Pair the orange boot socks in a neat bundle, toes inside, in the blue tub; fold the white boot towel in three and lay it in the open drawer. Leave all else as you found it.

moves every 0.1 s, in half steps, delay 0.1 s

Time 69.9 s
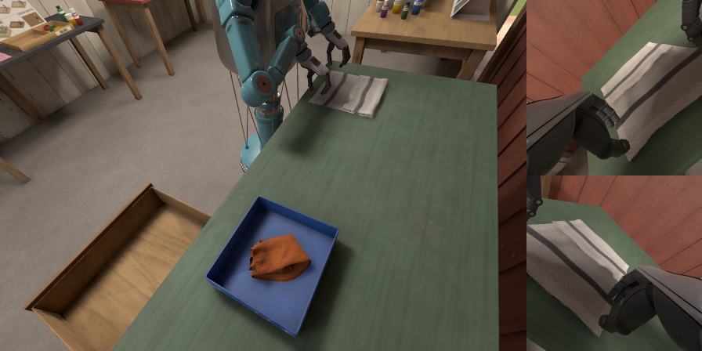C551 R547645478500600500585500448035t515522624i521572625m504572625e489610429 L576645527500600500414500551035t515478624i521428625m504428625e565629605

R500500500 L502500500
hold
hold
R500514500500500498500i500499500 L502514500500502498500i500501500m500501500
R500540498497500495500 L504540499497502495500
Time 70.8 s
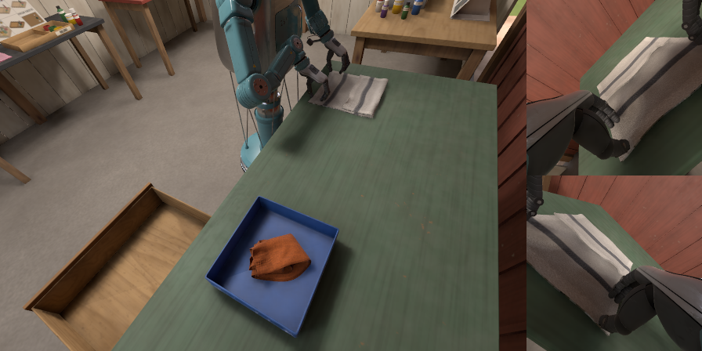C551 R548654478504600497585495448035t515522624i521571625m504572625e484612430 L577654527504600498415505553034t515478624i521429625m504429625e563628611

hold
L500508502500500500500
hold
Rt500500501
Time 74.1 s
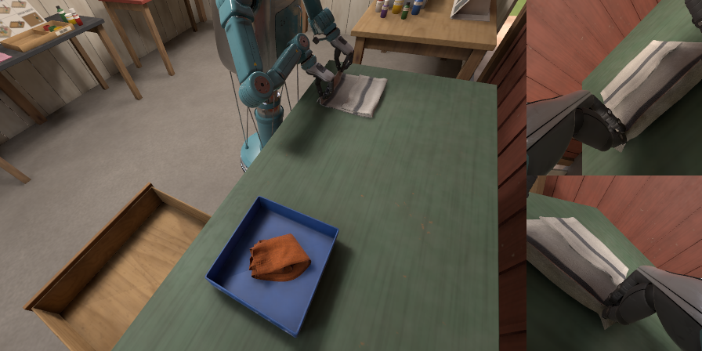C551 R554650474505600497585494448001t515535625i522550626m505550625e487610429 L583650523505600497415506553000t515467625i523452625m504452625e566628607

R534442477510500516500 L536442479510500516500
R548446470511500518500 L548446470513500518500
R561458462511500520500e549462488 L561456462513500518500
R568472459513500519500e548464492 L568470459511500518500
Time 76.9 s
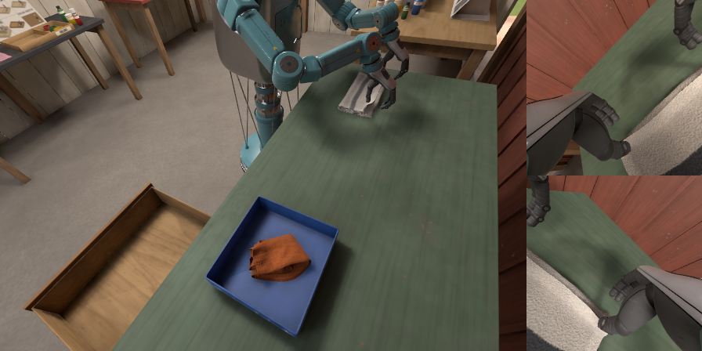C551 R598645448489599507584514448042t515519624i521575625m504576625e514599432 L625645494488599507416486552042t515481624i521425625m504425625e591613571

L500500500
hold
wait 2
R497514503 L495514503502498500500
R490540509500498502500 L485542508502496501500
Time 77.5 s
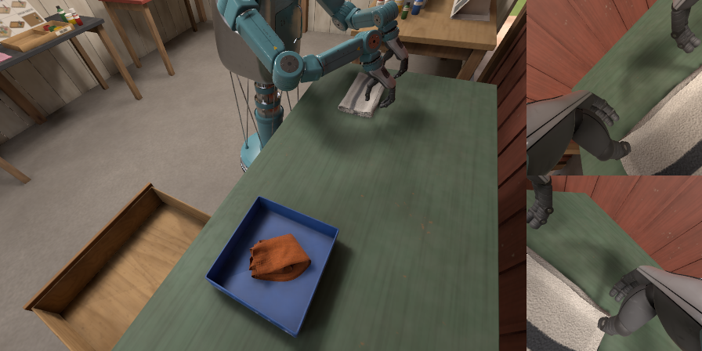C551 R598645449488599508584515448042t515518624i521575625m504576625e514599432 L625645494488599507416486552042t515482624i521425625m504425625e591613571

R486554510499496502500 L482556509500496502500
R489548507 L487550507500496500500
R495530503500498500500 L495532505
R499508502 L498518500
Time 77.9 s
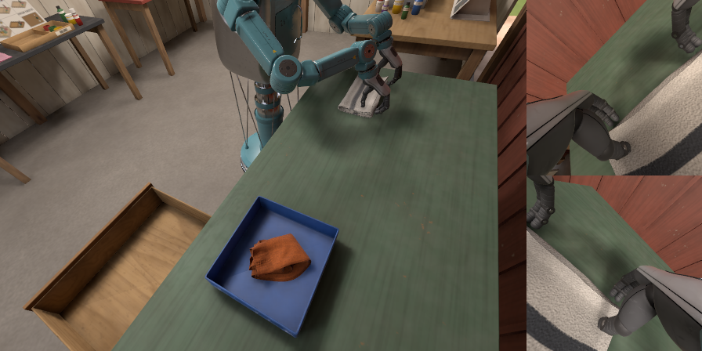C551 R595654450486599507585515450042t515518624i521575625m504576625e512603434 L622654495487599508415485550042t515482624i521425625m504424625e587616573

R500500500 L496514501
R500504500 L497512503
Rt500506500i500496500m500495500 L497510503t500495500i501503500m500504500
R498504500 L495510503
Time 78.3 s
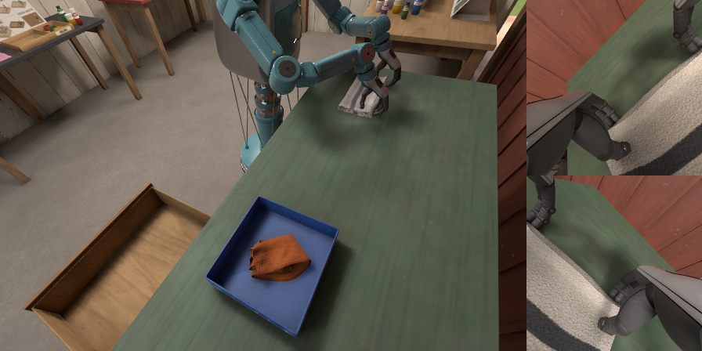C551 R595655450487599507585515450042t515518624i521575625m504576625e511603434 L622655495488599507414486549042t515482624i521425625m504425625e587617574

R497504503i500496500m500495500 L493510504t500495500m500505500
R496504501t501505500i500496500m500495500 L493508504t501495500i500503501m500505500
R496504501t501505500i500496500m500495500 L495508505t501495500i500503501
R494504501i500496500m500495500 L495508505i500504500m500505500
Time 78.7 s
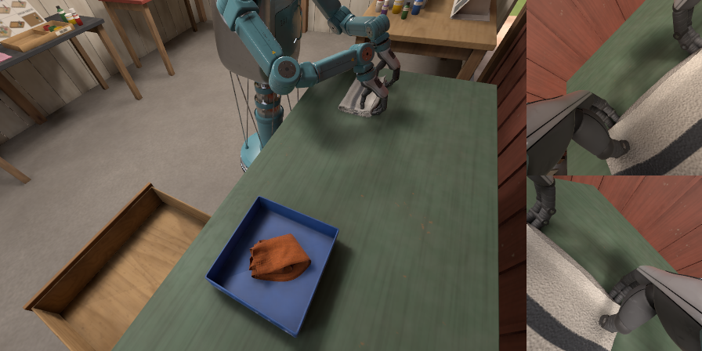C551 R595655451487599508585515450033t514523625i521571625m504570625e511603434 L621655496488599507414486549035t514478624i521428625m504430625e586617574

R494506501t500505500i500496500m500495500 L495508505t501495500i500506500m500505500
R496506501t500505500i500496500m500495500 L495508503502500501500t500495500i500506500
R497506503t500505500i500496500m500495500 L495508503i500505500m500505500
R494506501t500505500i500496500m500495500 L495506503t500495500i500506500m500505500
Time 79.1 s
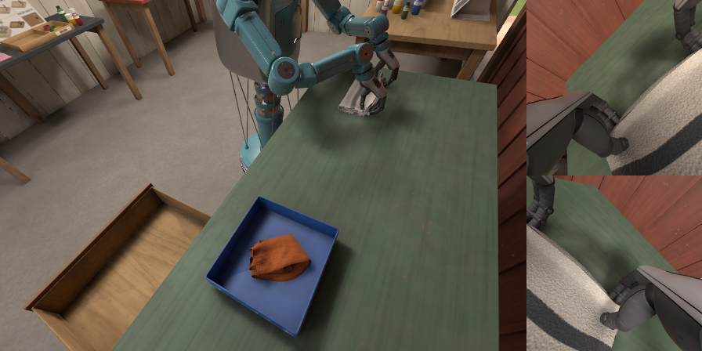C551 R594655451487599508585516450023t515527625i521566625m504564625e510604434 L620655496487599507414485549025t515474624i521433626m504435625e586618574

R494506501t501506500i500496500m500495500 L495506503t501495500i500506500m500505500
Rt501506500i500495500m500494500 L495508503i500506500m500505500
R496508501t501506499i500495500m500494499 L495508505t501495500i500506500m500506500
R494508501t501502499i500495500m500493499 L495508505t501494500i500507500m500506500
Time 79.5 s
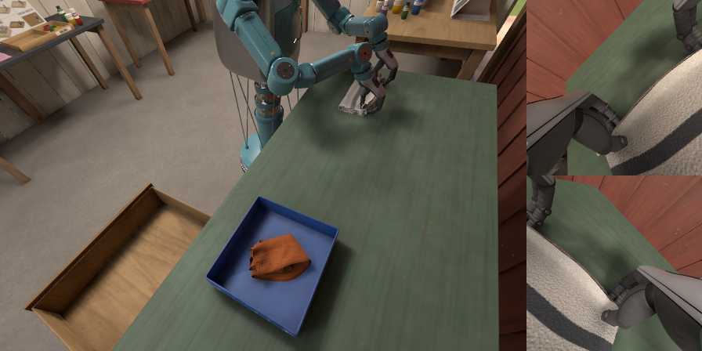C551 R593655452487599508585516450015t514531625i521562625m504559626e510604433 L619655497487599508414485549017t514471625i521438626m504439626e586618575

R494508501i500494500m500493499 L495510505t500497500i500507499m500507499
R494506501i500493500m500498499 L495510505t500500499i500508499m500508499
R493506504t500501500i500493500 L495510505i499509499m500508499
R493508504i500491499 L493508506m500508499
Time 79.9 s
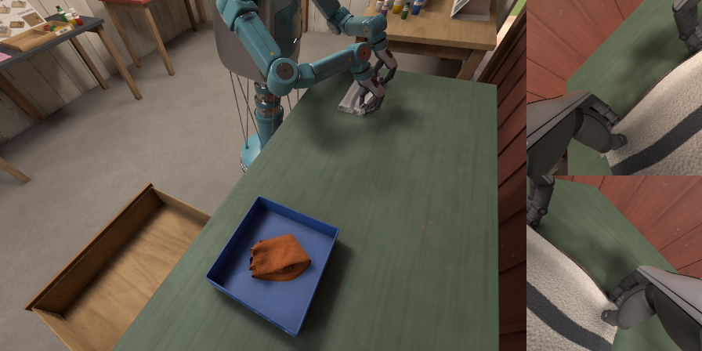C551 R592655452487599508585515450012t515530625i521558626m504556627e509604433 L618655497487599507414485550010t515469625i522443626m504444627e586618575

R493500504i500490498 L491500506i499508498m500508498
R491486504t500506498i500492497m500496498 L491488506t501494499i500505498m501503498
R489478505t501514496i499488495m500493497 L491478506t502486497i499509496m501505497
R489474505t502522493i498486494m500492497 L491474506t502478494i499513494m501506496
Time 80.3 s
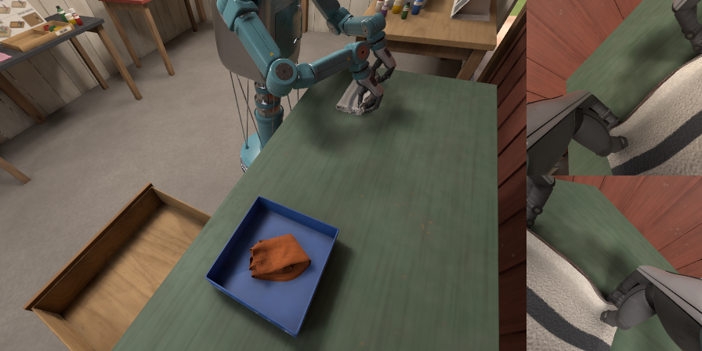C551 R591654453486599508585516450011t515528625i522553626m504556626e509604433 L617654498487599508414485549008t515473624i521449626m503450626e586619576

R493480504t501523493i498487494m501493497 L493480506t502478494i498514494m501507496
hold
Lm501508496
Li500515494
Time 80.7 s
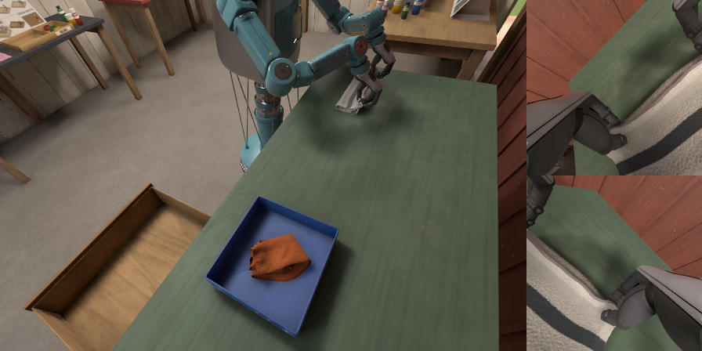C551 R589650454487599508585515450007t516531624i519552626m504554625e508603432 L615650499487599508414485549005t515469624i520448626m505449626e586618576

hold
R498498500 L499498502t502480493
R491486504 L493486506m500509496
R483468508500500498500 L484470510t501479493
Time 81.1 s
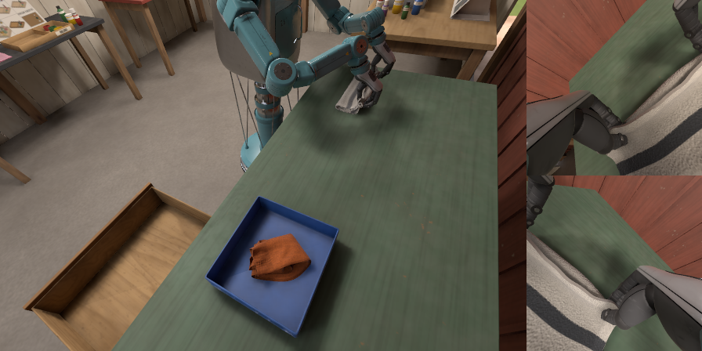C551 R589650454486599508585516450007t516531624i519553626m505554625e508603432 L615650499487599508414485549005t516469625i522449626m505449626e586618576

R473444515 L473444515498500499500
R464426521497500495500 L464424521497502495500
R464414521493502487500 L464414521493502489500
R469416518490504484500 L471418517492504485500
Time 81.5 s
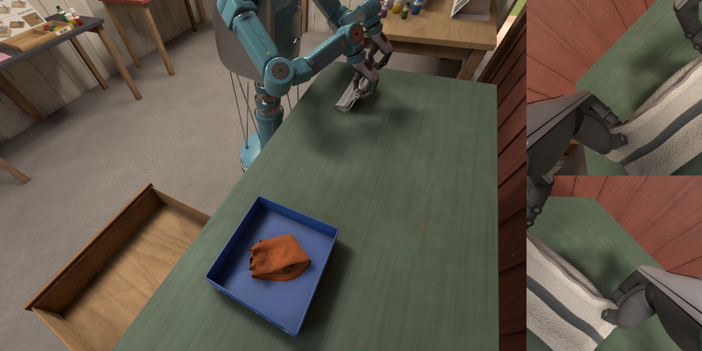C551 R584639457489599506586513450007t516531624i519553626m505554625e506601429 L610639502489599506414487550005t516470625i523450626m505449627e587618578

R480436511492502485500m500493497e499480488 L481436513492502485500
R489458507493502489500 L489458507493502489500
R495480503 L495480503497502495500
hold
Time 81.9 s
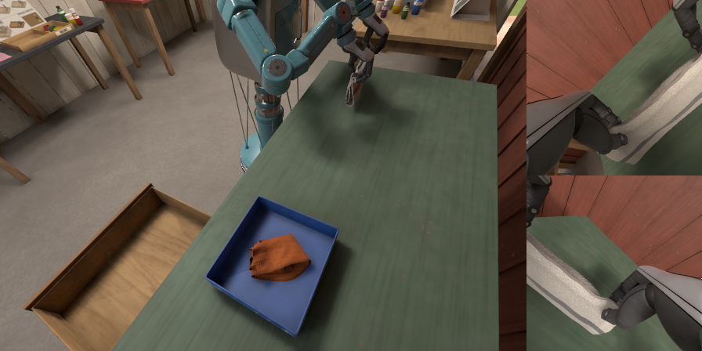C551 R580625459500600500585500448007t516532624i519553626m504555625e505598426 L606625505499600500414499552005t516469624i523449626m505449627e589616578

L500500500
hold
hold
hold
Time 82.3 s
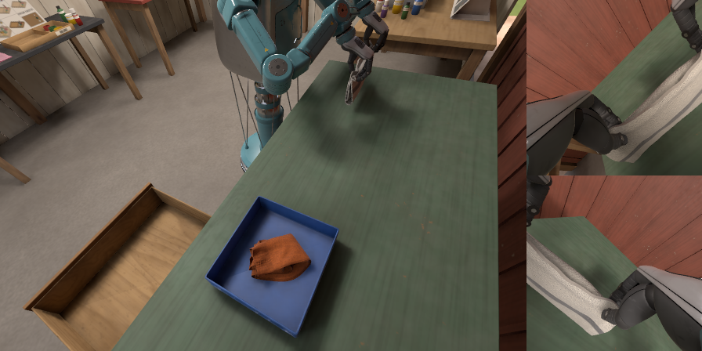C551 R580624460500600500585500448007t516532624i519553626m504555625e505597426 L606624505500600500415500552005t516469624i523449626m505449627e589616578

hold
hold
hold
hold
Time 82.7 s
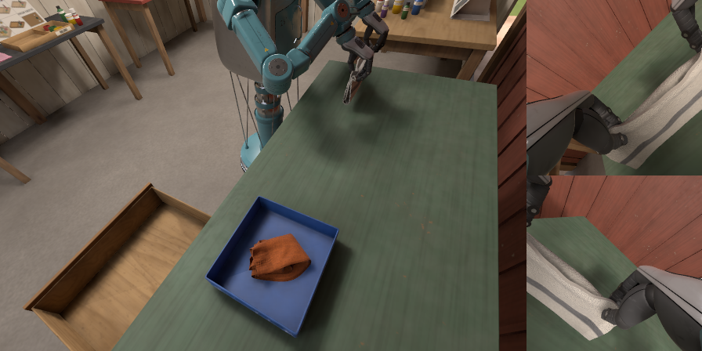C551 R580624460500600500585500448007t516532624i519553626m504555625e505597426 L606624505500600500415500552005t516469624i523449626m505449627e589616578

B499497500
B498493500
B496489500
B494485500
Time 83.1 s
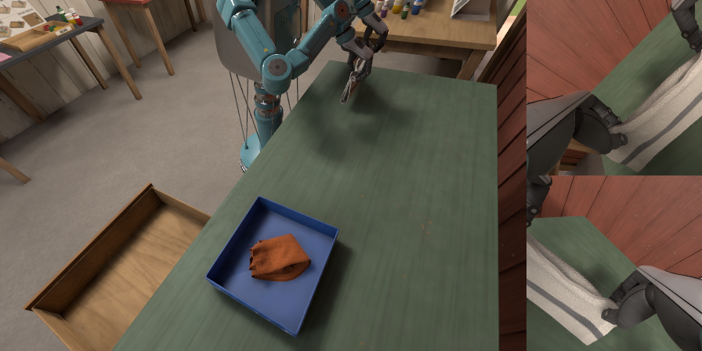C551 R579624459500600500585500448007t516532624i519553626m504555625e504597425 L605624504500600500415500552005t516469624i523449626m505449627e588616577

B493481500
B492477501
B490472501
B488468501
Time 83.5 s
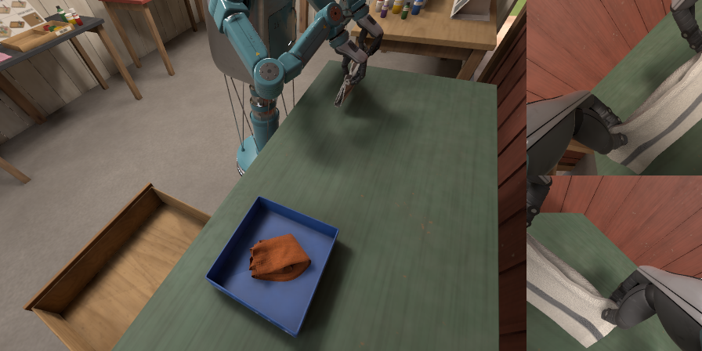C551 R572624454500600500585500448007t516532624i519553626m504555625e498597420 L598624499500600500415500552005t516469624i523449626m505449627e581616572

B486465500
B485461500
B484457501
B483454501
